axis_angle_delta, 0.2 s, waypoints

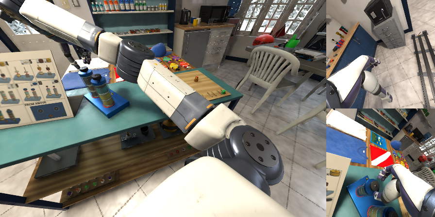R 718 -147 211, 0 0 -100, 57 -82 0, 40, tips 15 19 124, 24 74 125, 7 74 125, -10 40 66, -22 39 59. L 100 732 166, 0 0 -100, 12 -99 0, 96, tips 15 12 123, 21 -106 124, 4 -106 125, -13 -107 122, -28 -104 102. Base. Head -45 44. Camera 108 -57 405, 51 -51 -69, -71 -71 0

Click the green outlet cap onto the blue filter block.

right position: -1.2 -0.4 1.2; rotation: 0.01 0.00 1.00 16.5; gripper: 4.0; thumb: 0.0 -0.1 0.0; index: 0.0 0.1 0.0; middle: 0.0 0.0 0.0; ring: 0.0 0.0 0.0; little: 0.0 0.0 0.0
left position: 0.0 -0.1 0.0
base: 0.0 0.0 0.0
head: 0.2 0.0
